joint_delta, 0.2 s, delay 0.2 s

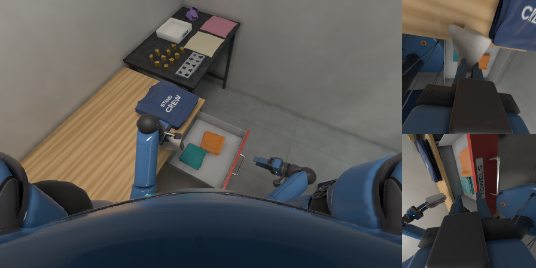R joints 57 -9 90 52 -104 -23, 343 -304 861, 46 70 -55, -26 -49 -83, 34. L joints -6 -5 128 3 -108 71, 424 167 989, 24 -7 -97, 86 -44 25, 16. Torso joints 766. Base. Head 0 63. Camera 93 0 1672, 46 0 -89, 0 -100 0

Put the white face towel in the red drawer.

L382477516488513612494 B500500500
